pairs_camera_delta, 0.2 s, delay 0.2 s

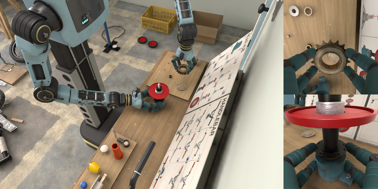R 79 27 1056, 98 0 18, 11 79 -60, 47, tips 19 -31 130, 19 32 131, -19 31 131, -19 -31 131. L 218 -141 1076, 8 61 79, 82 41 -39, 49, tips 19 32 131, 19 -33 131, -19 -33 131, -19 32 131. Base. Camera 905, -7 -60 -80

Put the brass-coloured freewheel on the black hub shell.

R: position x=+0 y=+0 z=+0 grip=-15 thumb thumb_x=+0 thumb_y=+20 thumb_z=-5 index index_x=+0 index_y=-32 index_z=-11 middle middle_x=+0 middle_y=-31 middle_z=-11 ring ring_x=+0 ring_y=+32 ring_z=-11 | L: position x=-63 y=+18 z=-80 rotation rx=-3.3 ry=-28.6 rz=-36.6 grip=-15 thumb thumb_x=+0 thumb_y=-22 thumb_z=-6 index index_x=+0 index_y=+32 index_z=-10 middle middle_x=+0 middle_y=+32 middle_z=-10 ring ring_x=+0 ring_y=-32 ring_z=-10 | base forward=+0 left=+0 turn_left=+0.0
